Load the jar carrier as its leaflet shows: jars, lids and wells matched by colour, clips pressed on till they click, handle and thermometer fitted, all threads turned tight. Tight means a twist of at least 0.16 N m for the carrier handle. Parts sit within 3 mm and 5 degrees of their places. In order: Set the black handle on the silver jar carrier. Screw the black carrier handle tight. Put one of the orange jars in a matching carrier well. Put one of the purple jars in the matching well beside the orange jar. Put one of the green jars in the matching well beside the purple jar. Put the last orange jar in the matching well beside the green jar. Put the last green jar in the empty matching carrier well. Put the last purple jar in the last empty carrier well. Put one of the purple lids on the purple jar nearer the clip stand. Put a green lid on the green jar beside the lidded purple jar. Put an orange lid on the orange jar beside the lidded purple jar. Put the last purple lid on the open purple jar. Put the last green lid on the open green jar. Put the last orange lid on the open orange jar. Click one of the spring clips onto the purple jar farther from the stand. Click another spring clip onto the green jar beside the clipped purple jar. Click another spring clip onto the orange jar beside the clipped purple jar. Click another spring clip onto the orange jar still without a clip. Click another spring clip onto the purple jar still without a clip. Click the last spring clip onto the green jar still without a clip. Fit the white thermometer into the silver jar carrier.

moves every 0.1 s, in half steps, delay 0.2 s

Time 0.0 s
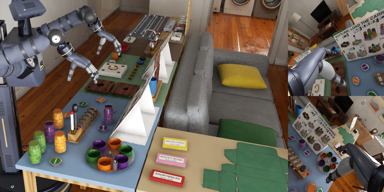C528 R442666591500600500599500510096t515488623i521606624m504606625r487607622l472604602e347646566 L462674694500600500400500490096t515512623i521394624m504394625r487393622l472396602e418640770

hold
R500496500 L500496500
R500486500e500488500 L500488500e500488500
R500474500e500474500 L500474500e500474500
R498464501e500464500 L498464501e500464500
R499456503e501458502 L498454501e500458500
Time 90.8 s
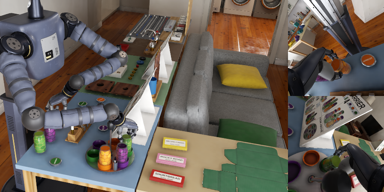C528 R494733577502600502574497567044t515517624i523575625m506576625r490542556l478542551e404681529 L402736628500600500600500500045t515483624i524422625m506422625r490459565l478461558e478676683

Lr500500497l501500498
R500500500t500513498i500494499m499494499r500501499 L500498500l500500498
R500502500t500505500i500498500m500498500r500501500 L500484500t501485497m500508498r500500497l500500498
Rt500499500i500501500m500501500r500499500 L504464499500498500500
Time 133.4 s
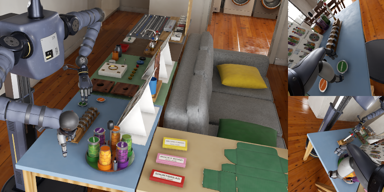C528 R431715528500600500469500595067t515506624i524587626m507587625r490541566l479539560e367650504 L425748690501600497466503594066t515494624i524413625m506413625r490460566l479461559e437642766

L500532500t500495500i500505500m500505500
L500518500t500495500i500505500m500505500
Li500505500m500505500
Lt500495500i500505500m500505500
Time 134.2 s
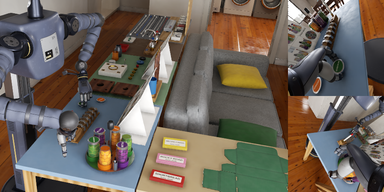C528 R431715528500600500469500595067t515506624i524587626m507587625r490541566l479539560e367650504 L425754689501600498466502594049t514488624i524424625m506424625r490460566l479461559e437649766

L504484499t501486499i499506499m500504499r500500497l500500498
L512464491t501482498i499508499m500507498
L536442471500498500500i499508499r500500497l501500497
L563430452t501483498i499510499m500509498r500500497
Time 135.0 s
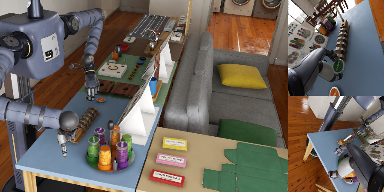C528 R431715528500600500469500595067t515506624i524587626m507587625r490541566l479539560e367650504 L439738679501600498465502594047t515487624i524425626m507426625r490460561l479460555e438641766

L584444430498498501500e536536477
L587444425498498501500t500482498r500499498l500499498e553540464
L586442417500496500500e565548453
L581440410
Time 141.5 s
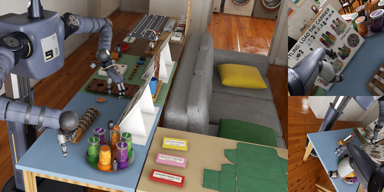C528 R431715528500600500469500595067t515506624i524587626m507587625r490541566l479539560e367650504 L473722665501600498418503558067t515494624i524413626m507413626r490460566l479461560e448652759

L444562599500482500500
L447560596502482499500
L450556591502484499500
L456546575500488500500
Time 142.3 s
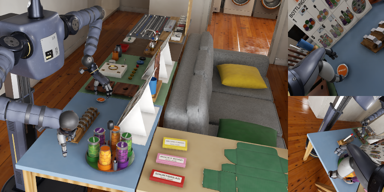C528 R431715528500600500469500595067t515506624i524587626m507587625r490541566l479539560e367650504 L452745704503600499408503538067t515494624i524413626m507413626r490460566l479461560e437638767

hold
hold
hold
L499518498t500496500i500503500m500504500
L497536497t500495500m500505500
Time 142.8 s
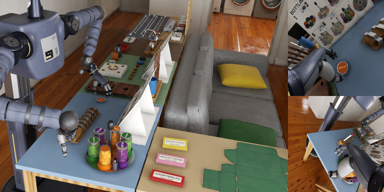C528 R431715528500600500469500595067t515506624i524587626m507587625r490541566l479539560e367650504 L451746705502600499407503537067t515494624i524413626m507413626r490460566l479461560e437638767

L497540499i500504500m500505500
L500532500500498500500t500496500i500504500m500505500
L500518500t500496500i500504500m500505500
Lt500496500i500505500m500506500
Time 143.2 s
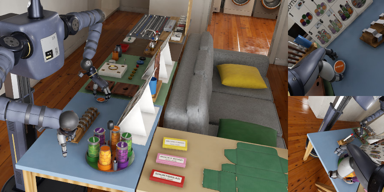C528 R431715528500600500469500595067t515506624i524587626m507587625r490541566l479539560e367650504 L451752705502600499407503537059t515490624i524416626m507417626r490460566l479461560e438644766

L500504500t500496500i500505500m500506500
Lt500496500i500506500m500506500
Lt501500500i500506500m500501500
Li500503500
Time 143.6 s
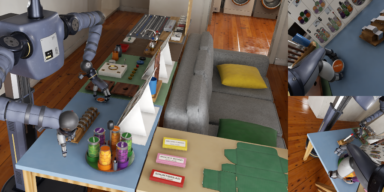C528 R431715528500600500469500595067t515506624i524587626m507587625r490541566l479539560e367650504 L451754705502600499407502536050t514488624i524422626m507424626r490460566l479461560e438646766

L500500500t501493500m500504499
L500486500t501486499i499505499m499507498r500500497l501500498
L501466497500502500500t501481497i499508498m499509497
L509450479500504500500r500500497l501500497
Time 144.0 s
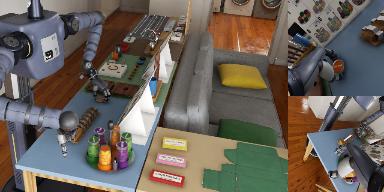C528 R431715528500600500469500595067t515506624i524587626m507587625r490541566l479539560e367650504 L451754705502600499407502536049t515489624i524424626m507425626r490460566l479461560e438645766

L521442455500508500500i499509499m500509498r500500497l501500497
L536440428500514500500t501483498i499509499r500500497
L548442404500518500500r500500497l500500498
L553446393500520500500t500483498r500500497l500500498
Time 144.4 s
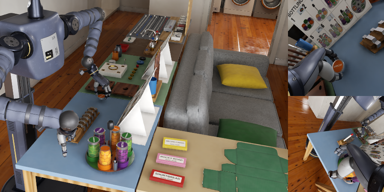C528 R431715528500600500469500595067t515506624i524587626m507587625r490541566l479539560e367650504 L453745700502600499408502539047t515486624i524425625m506426625r490460562l479461556e437639766

L553448393499520498500
L550450392499522498500r500499498l500499498e547560466
L549450390500522500500
L549448389500522500500
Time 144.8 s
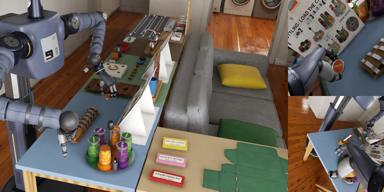C528 R431715528500600500469500595067t515506624i524587626m507587625r490541566l479539560e367650504 L464733678502600499415502552047t514487624i524425626m506426626r491460559l479461554e442647764

L544450388500520500500t501482498r499499499l500499499
L539450386500520500500
L532448384498522501500
L525448383497522499500r500499499l500499499
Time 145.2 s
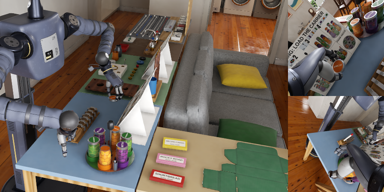C528 R431715528500600500469500595067t515506624i524587626m507587625r490541566l479539560e367651504 L474722654502600499424502565047t514487624i524425626m506426626r490459558l479460552e456661751

L519448383499520498500e569514391
L511448382500520500500
L507448381500522500500
L500450380500522500500
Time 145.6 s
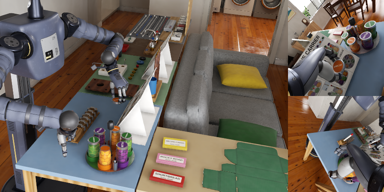C528 R431714528500600500469500595067t515506624i524587626m507587625r490541566l479539560e367650504 L480710628502600498436503577046t514487624i524425626m506426626r490458556l478459551e472668729

L494448380499520498500
L485450381497520499500e527480382
L481454381497520499500e519472383
L480464379500520500500
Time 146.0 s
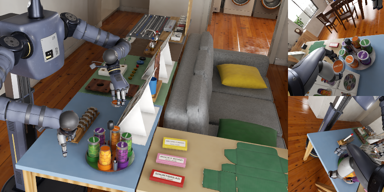C528 R431715528500600500469500595067t515506624i524587626m507587625r490541566l479539560e367650504 L480699602501600498449502586046t514487624i524425626m506426626r490458556l478458551e482666702

L478478380500520500500
L479502386497520499500
L481528398497518499500
L486564415497514499500
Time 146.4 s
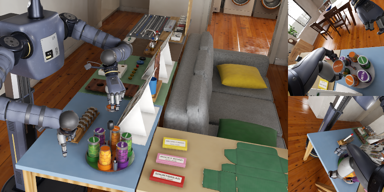C528 R431715528500600500469500595067t515506624i524587626m507587625r490541566l479539560e367650504 L476692575501600499463502593046t514487624i524425626m506426626r490458556l478458551e484661676

L489596433497512499500
L494614457498508501500e469544469
L498612477498504501500
L499588492
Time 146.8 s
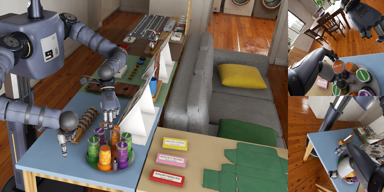C528 R431715528500600500469500595067t515506624i524587626m507587625r490541566l479539560e367650504 L472704556501600498474502597046t514487624i524425626m506426626r490458556l478458551e477665659

L500558500497500499500
L501530502
hold
hold
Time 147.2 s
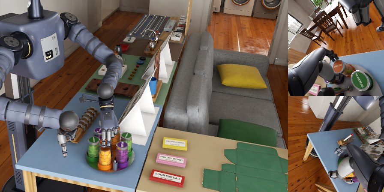C528 R431715528500600500469500595067t515506624i524587626m507587625r490541566l479539560e367650504 L471723552500600498477503597046t514487624i524425626m506426626r490458556l478458551e472673657

L501500502
hold
hold
L504510499501500504500
L506522498502500506500
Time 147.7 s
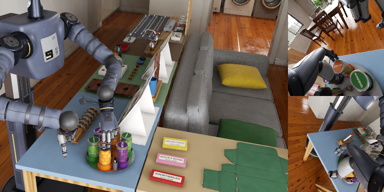C528 R431715528500600500469500595067t515506624i524587626m507587625r490541566l479539560e367650504 L471724552501600497476503597046t514487624i524425626m506426626r490458556l478458551e472674657

L504524499i498509498m501509498r500499499e498500494
L500520500e501496497
L500510500500500500500e502496499
hold
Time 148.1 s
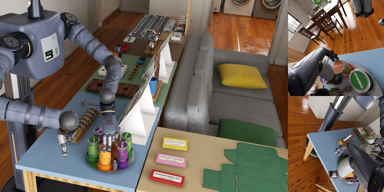C528 R431715528500600500469500595067t515506624i524587626m507587625r490541566l479539560e367650504 L472728552498600498476501597047t514487624i524425626m506426626r490458556l478458551e471674657

hold
hold
Ri499501500m500499500
Rt500496500i497506500m499488496
Rt500490500i495512500m498466479
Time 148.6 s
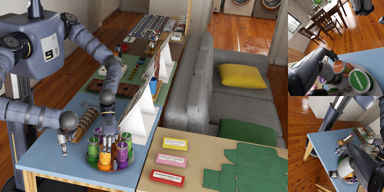C528 R431715528500600500469500595067t515506624i524587626m507587625r490541566l479539560e367650504 L472729552498600498476501597047t514487624i524425625m507426626r490457556l478458551e471674656

Rt500485499i494516498m499461462
Rt500486499i494512498m501472459
hold
hold
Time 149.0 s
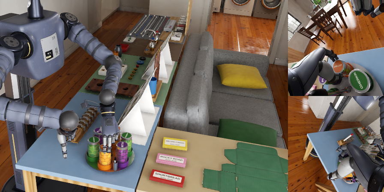C528 R431715528500600500469500595067t515494624i518602625m505549596r490541566l479539560e367650504 L472729552498600498476501597047t514487624i524425625m507426626r490457556l478458551e471674656

Rm500499494
hold
Rt500512502i499492502 Lt500491499i499504499m500504499
Rt500515502i499489502 L500502500t500499500i500501500m500501500
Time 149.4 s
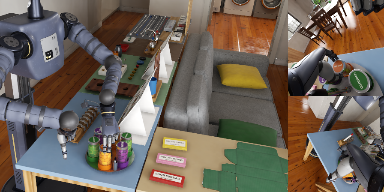C528 R431715528500600500469500595072t515488623i515606624m506543576r490541566l479539560e367650504 L472729552498600498476501597047t514487624i524425625m507426626r490457556l478458551e471674656

Rt500512501i500492501 L500504500t500502500i500499500m500499500
Rt500502500i500495500 Lt500503500i500497500m500497500
Rt500501500i500496500 L499500503t500503500i500496500m500496500
Rt500499500i500499500 L498496501t500506500i500491500m500489500r500501502l500501501
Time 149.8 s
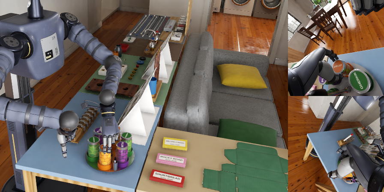C528 R431715528500600500469500595052t515502625i515595626m506543575r490541566l479539560e367650504 L472729552498600498476501597050t514489624i524424625m507425626r490457556l478458551e471674656

R497498510500498500500t500505500i500496501m500500498r500500499l500500499 L500486500t501505500i500491500m500489500r500502506l501503503
R492498524500492500500t500500499i500498500m500500499l501500500 L500470500t501502500r500501504l501502505
R486496551500484500500t500502500i500496500 L501440502m499497499r500501503
R477494584500474500500t500507500i500491500m500500498r500500498l500501498 L503406503r500501505l500500502
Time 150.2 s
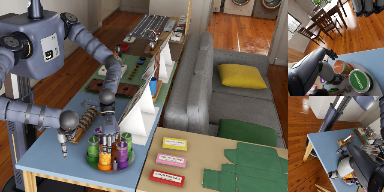C528 R431714530500600500466500594048t515504625i515591626m506543574r490541566l479539559e367650504 L472726552498600498476501597067t515495624i524414625m507413626r490459560l479461554e472673656

R471492608500466500500t500502500i500501500m500500501r500499500l500501500 L510386513l500500502
R470492619500464500500t500498500r500500501l500500501 L519378527r500500504e536436520
R473492622500462500500 L533388545l500500502
R480492624500462500500e573524516 L549406565l500500502
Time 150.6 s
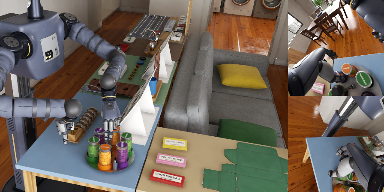C528 R425713552500600500445500584045t515506625i515589626m506543574r490540565l479539559e371653505 L474703555498600498476502597067t515494624i524413625m506412625r490460565l479461557e478662659

R490492627501460502500e596528525 L561428584502500499500
R500490627501460502500 L570442595l501500502
R511492627501462502500 L574450600
R521492625502462499500 L576452599502500499500
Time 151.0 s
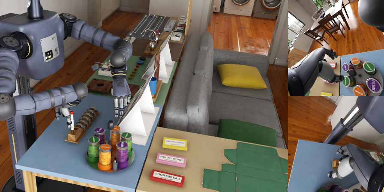C528 R422712576500600499425500566049t515503625i515591626m506543575r490540566l479539560e384657508 L484687569499600499476501597067t515494624i524413625m506412625r490460566l478461559e484655669

R526502621502462499500 L572454596
R528518616502464499500e614526604 L568456591
R525544602500468500500 L556464577502500499500
R521574580500474500500 L538474554
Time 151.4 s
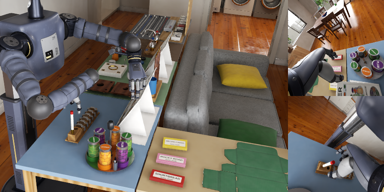C528 R428712606500600500408500539049t515503625i515591626m506543575r490540566l479539560e418667530 L502676592500600499476501597067t515494624i524413625m506412625r490460566l479461560e488650692

R513598555502482499500 L520486529
R508606531502490499500 L507494508
R503592514502496499500
R500566506501498497500
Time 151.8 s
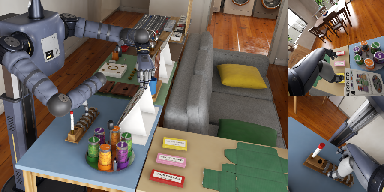C528 R431729619499600499403499526049t515503625i515591626m506543575r490540566l479539560e426674544 L508672600500600499476501597067t515494624i524413625m506412625r490460566l479461560e488648698

R501536502
R500514500
R500502500
hold
